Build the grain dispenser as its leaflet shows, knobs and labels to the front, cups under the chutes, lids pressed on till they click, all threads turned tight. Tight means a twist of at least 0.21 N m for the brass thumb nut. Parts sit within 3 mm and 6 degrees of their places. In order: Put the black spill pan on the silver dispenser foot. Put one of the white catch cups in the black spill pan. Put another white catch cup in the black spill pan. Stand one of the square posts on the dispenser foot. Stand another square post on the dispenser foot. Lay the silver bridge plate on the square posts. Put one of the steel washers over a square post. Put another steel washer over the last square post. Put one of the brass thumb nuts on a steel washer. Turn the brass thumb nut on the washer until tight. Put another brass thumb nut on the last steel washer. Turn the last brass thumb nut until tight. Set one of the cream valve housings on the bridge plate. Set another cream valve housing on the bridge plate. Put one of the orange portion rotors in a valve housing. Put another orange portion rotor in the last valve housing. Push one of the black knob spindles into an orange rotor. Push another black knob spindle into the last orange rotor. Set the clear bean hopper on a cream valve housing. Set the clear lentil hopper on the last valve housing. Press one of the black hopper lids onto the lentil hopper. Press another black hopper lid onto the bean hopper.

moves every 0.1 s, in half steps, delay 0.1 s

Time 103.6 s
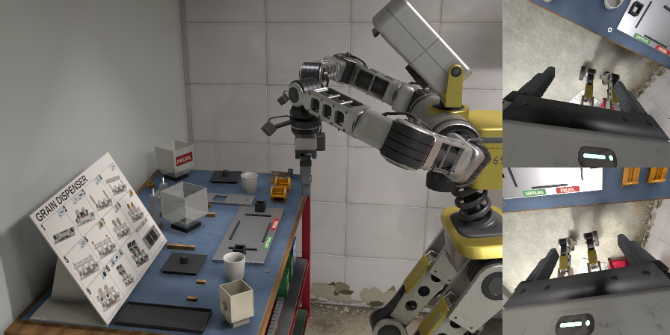C521 R542653688500600500506500600110e573609752 L528643597500600500506500600110e571601540

hold
B505500500
B517500500
B532500500
B546500500
B553500500
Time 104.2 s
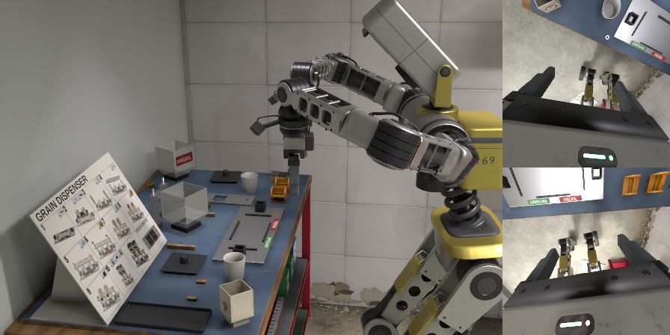C521 R533653689500600500506500600110e566609753 L519643598500600500506500600110e564601541

B554500500
B549500500
B538500500
B523500500
B508500503
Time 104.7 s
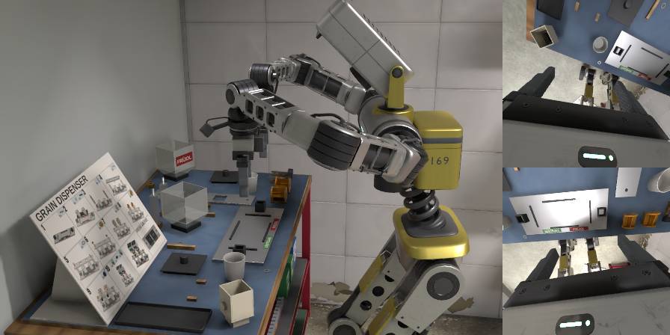C521 R505653691500600500506500600110e537609755 L492644599500600500506500600110e535601543

B499500514
B498500530
R499500498 L501500497 B499500539
B500500535
B501500519
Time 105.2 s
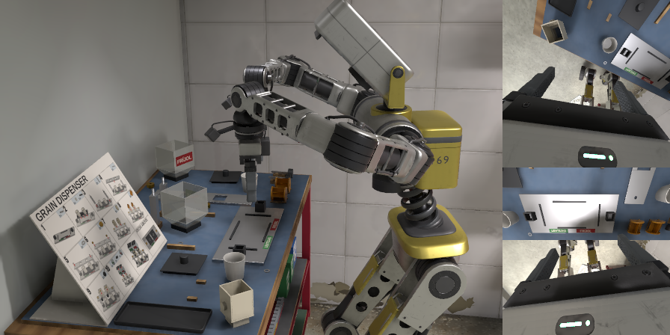C521 R502653681500600500496500600110e527609748 L498644588500600500496500600110e547601537

L499500503
L497500503
hold
hold
hold
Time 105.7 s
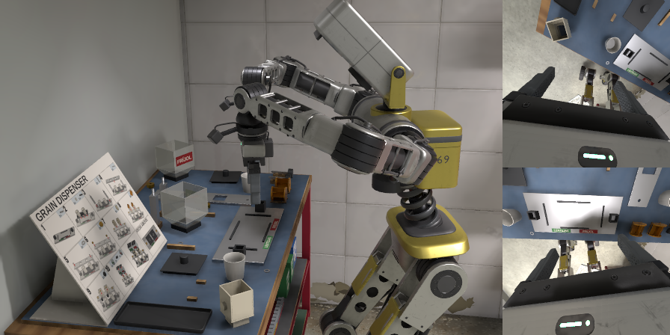C521 R502653680500600500495500600110e526609747 L498643588500600500495500600110e547601537

R501502515500502500500 L492508497500488500500
R501506532500506500500 L484518491500472500489
R502512555500510500500 L473530487500452500500
R504516576500514500500 L462542480500434500500
R504518595500516500500 L453552478500420500500
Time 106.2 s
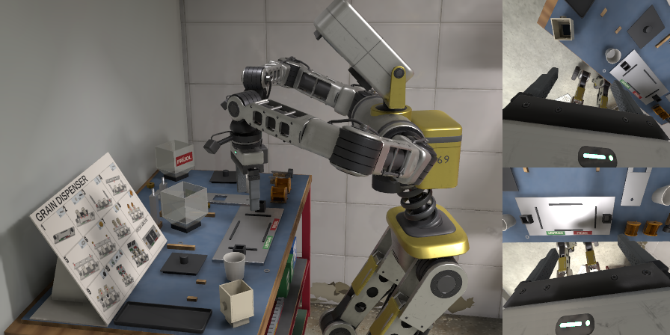C521 R503655689500600500501500600110e530611753 L494648586500600500468500595099e546602537

R505520607500518500500 L449556475500410500500e482510509
R505520612500520500500 L447558473500408500500e481508512
R504520610500520500500 L447558473498408501500e477514513
R506522609502520499500 L446558472498408501500e477518513
R506522609502520499500 L447558473501406502500e474516516
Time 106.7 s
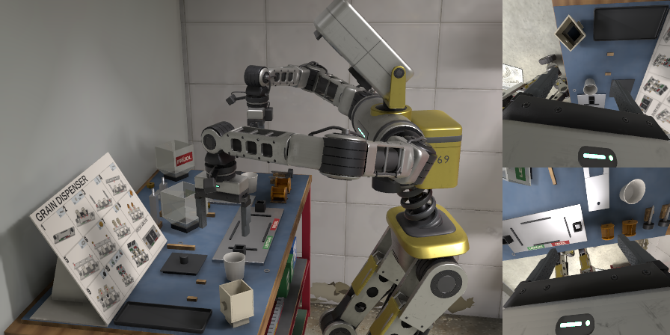C521 R504661721500600499521501598110e554621772 L478666578501600500405501530099e539607541

R506522609502520499500 L449558473501406502500
R505520607500518500500 L449558473500408500500
R504518599500516500500 L447558473498408501500
R503516587502516499500 L447556473499410503500
R503512563502512499500 L452552476501416502500
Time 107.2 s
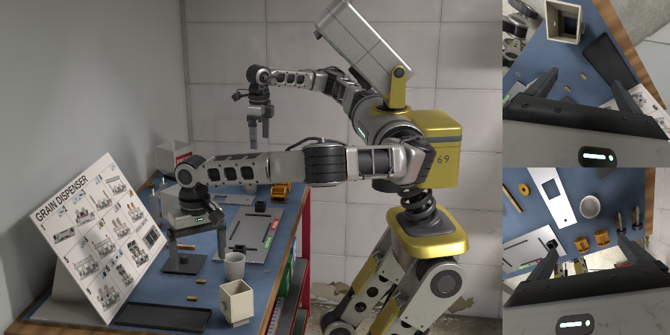C521 R506666747500600499536501593110e569626777 L465680572500600500412500453099e532612546

R501506540501508502500 L457548478500424500500
R499502520 L463542482500436500500
L468538484499446503500
L471540486499450503500
L473544487500454500500
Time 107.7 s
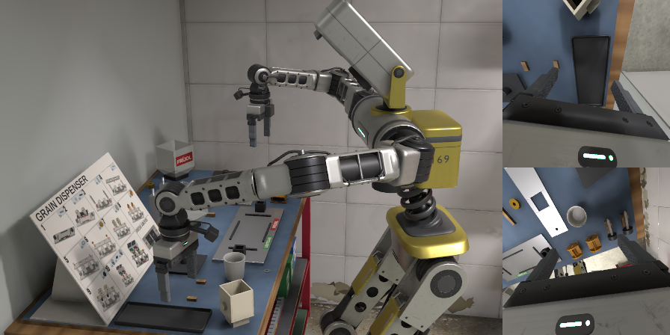C521 R507667755499600500540501591110e574627778 L454694566500600500462500407099e523623556

L480542493500468500500
L490536495500484500500
L497520497
hold
L498500501499500503500
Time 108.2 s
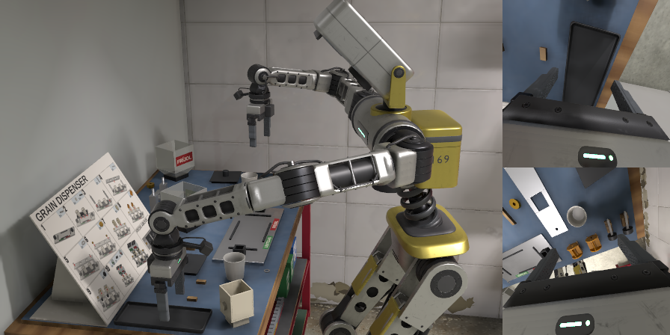C521 R507667755499600500540500591110e574627778 L451701565501600500478500403099e520629561

hold
hold
L500514500
L500530500
L498536501
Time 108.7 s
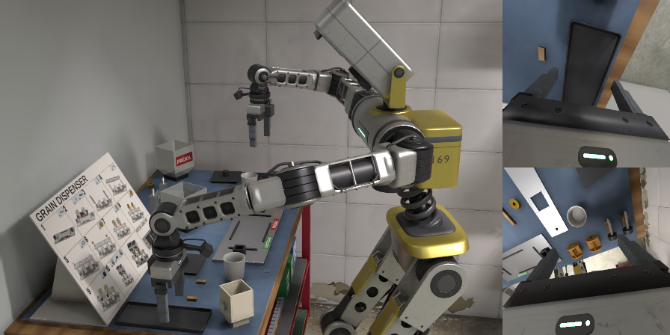C521 R507667755499600500540500591110e574627778 L451704565500600500478500403099e520630561

L498532501
L500520500
hold
hold
L500500500499500498460
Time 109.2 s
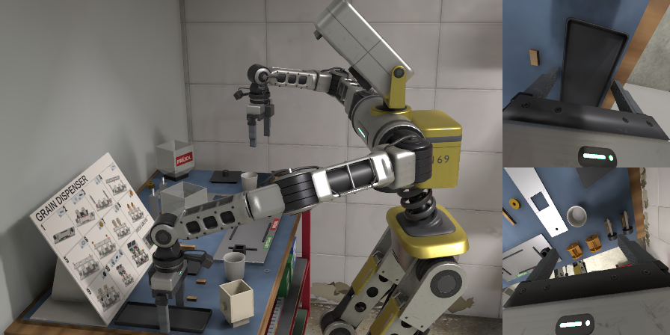C521 R507667755499600500540500591110e574627778 L450709565500600500478500403099e520633563

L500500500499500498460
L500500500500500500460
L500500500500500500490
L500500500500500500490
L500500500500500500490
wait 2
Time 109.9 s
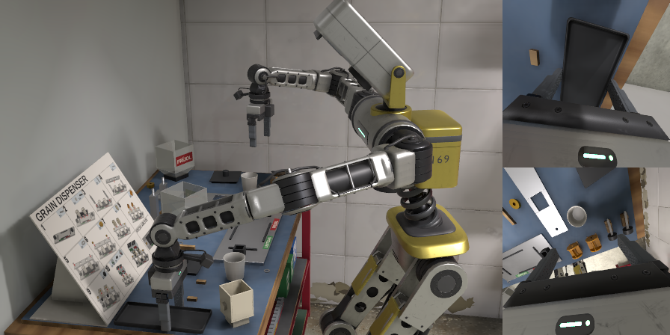C521 R507667755499600500540500591110e574627778 L450709565500600500478500403084e520634563

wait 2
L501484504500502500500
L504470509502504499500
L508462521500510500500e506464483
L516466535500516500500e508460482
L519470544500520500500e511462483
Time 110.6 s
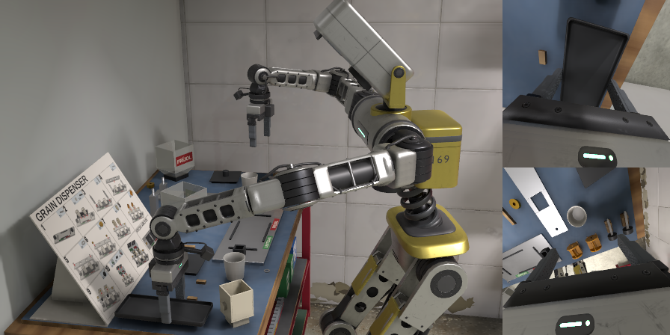C521 R507667755499600500540500591110e574627778 L451704567500600500474500403084e520629561

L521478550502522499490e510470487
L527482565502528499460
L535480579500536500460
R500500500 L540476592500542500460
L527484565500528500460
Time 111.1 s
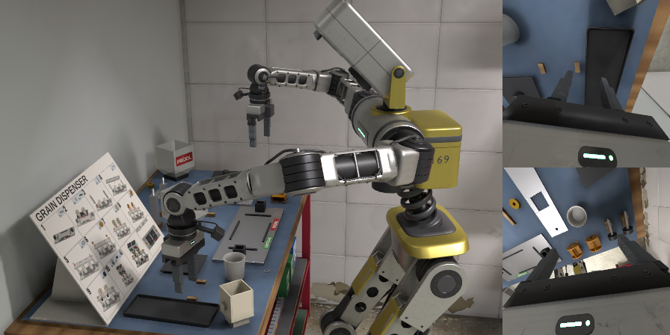C521 R507667755499600500540500591110e574627778 L459697583500600500450500413045e523620558

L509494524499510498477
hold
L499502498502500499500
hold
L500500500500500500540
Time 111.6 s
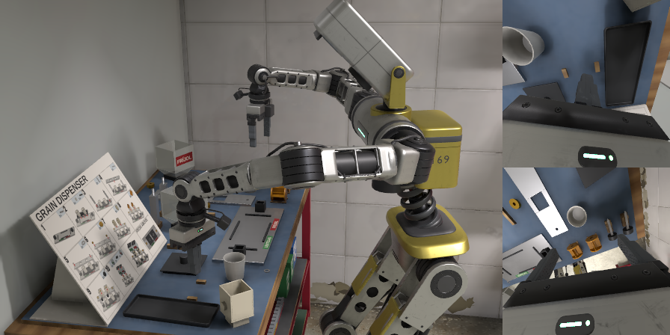C521 R507667755499600500540500591110e574627778 L462695591500600500440500420000e522618558

L495500491500496500540
L486500480500488500540
L476502464500480500540
L464502452500472500540
L463502450500472500529
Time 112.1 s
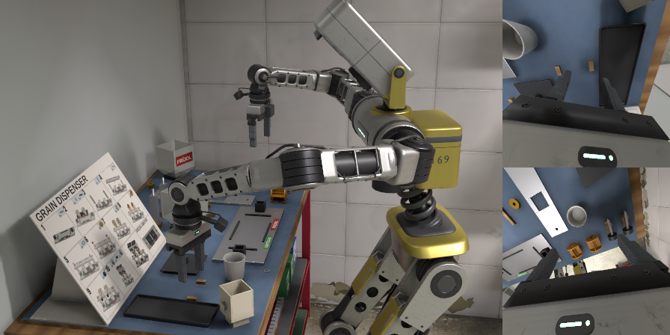C521 R507667755499600500540500591110e574627778 L458695586500600500449500414080e522620559

L468504457500476500500
L472508461500478500500
L475514463498480501500
L480520471499484503500
L486526482501490502500
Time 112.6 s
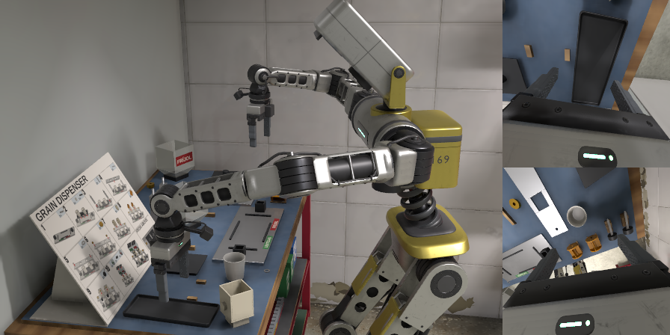C521 R507667755499600500540500591110e574627778 L450698574500600500469500405099e519626564

L493522492500496500500
hold
hold
hold
hold
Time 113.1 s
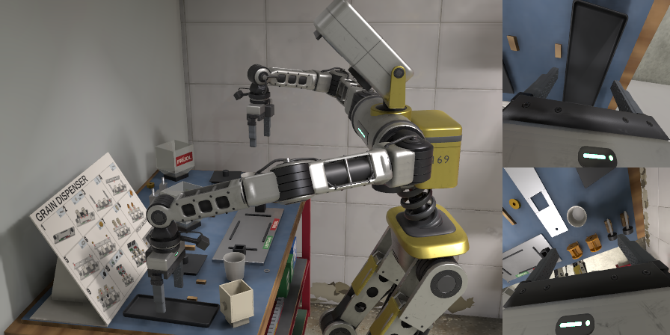C521 R507667755499600500540500591110e574627778 L449701573500600500472500404099e518629566

L499516498
L499532498
L500538500
L500534500
L500520500
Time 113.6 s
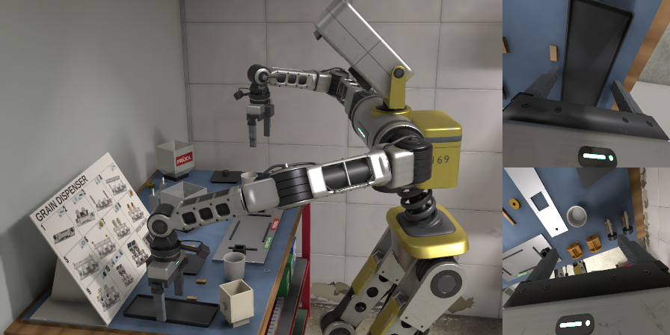C521 R507667755499600500540500591110e574627778 L448707572500600500472500404099e518633567

L500506500
hold
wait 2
L500500500500498500460
L500500500500500500460
L500500500500500500460
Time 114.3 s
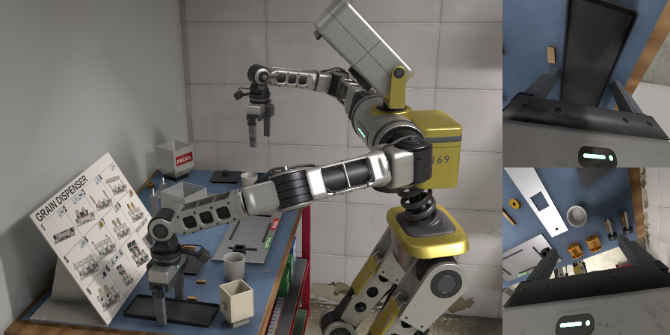C521 R507667755499600500540500591110e574627778 L449709572500600500472500404084e518634568

L500500500500500500490
L500500500500500500490
L500500500500500500490
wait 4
L501486502
L502468506498502501500
L509456518498508501500
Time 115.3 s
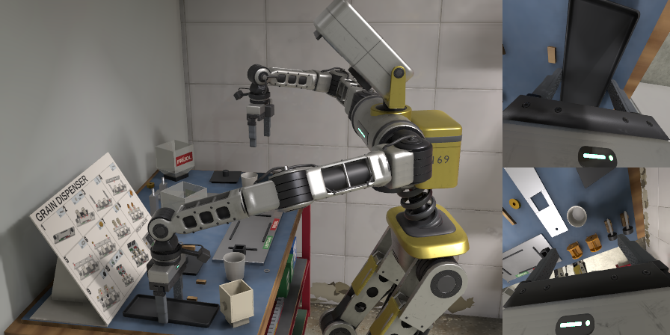C521 R507667755499600500540500591110e574627778 L449708573500600500472500404084e518633568

L517456532500514500500
L521466543502520499500
L525474553502524499500
L533478569500530500500
L538478582500536500500e503464501
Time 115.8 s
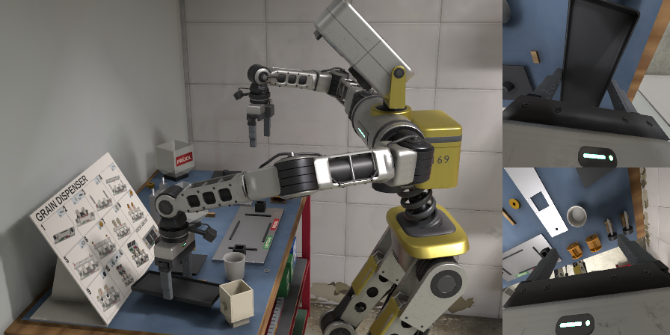C521 R507667755499600500540500591110e574627778 L454698584499600500456500410084e520622561

L545480594499542498500
L549480603499546498500
L550484607500546500500
L550488607502546499500
L550492607502548499500
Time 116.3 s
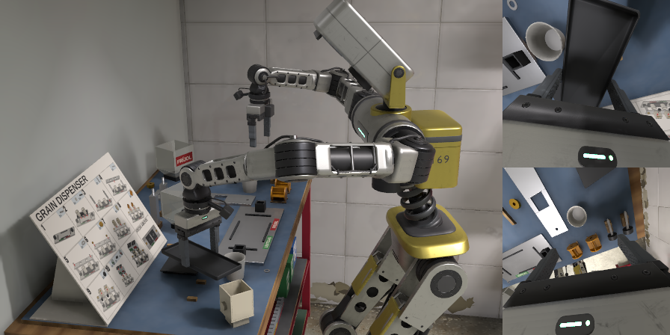C521 R507667755499600500540500591110e574627778 L468693611499600499423499436084e519615567

L550496607500548500500
L550500607500546500500
L550504607499546498500e486496563
L549508605499548498500
L549510603500546500500
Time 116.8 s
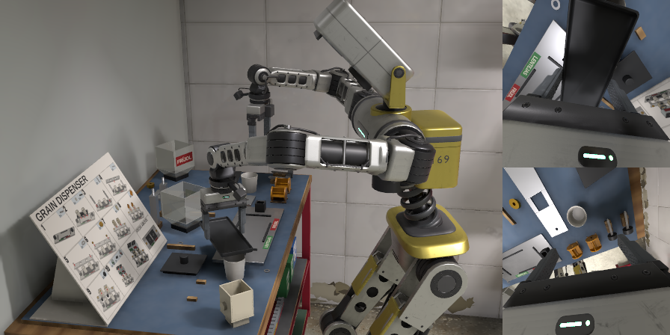C521 R507667755500600500540500591110e574627778 L482693640500600499403499477084e515614583

L545514594502540499500
L537516580502536499500
L528516562502528499500
L523514549500522500500
L520518541500518500500
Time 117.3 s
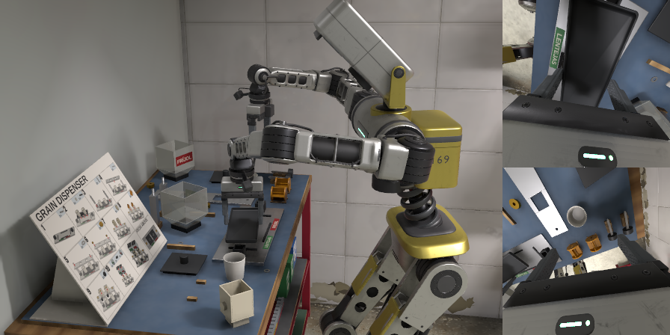C521 R507667755499600500540500591110e574627778 L492696661500600500400500508084e514618596

L519524538500516500500
L510528526501510502500
L505530513501506502500
L502518506
hold
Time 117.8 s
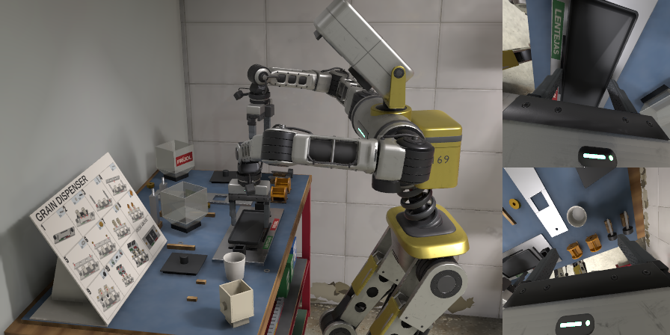C521 R507667755499600500540500591110e574627778 L496704669499600500402499521084e515623605

hold
L501500497499500498500
L501504497
L501506497497500499500
L500508500
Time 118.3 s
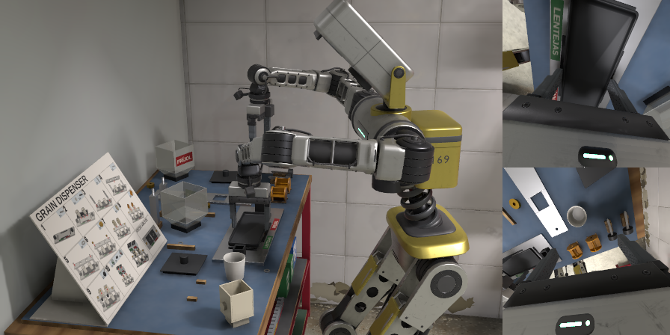C521 R507667755499600500540500591110e574627778 L496704669500600499402500521084e514623604

L499508498
L499508498
L501508497
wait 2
L500502500
L500496500500500500500
L500494500
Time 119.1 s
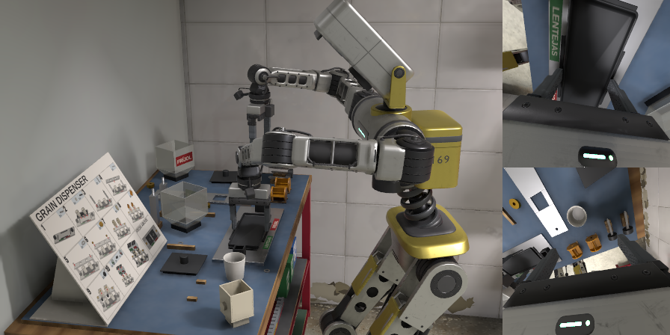C521 R507667755499600500540500591110e574627778 L496705669500600499402500521084e514624605

hold
hold
hold
L500502500498500501500
L502504499
L501508497496500501500
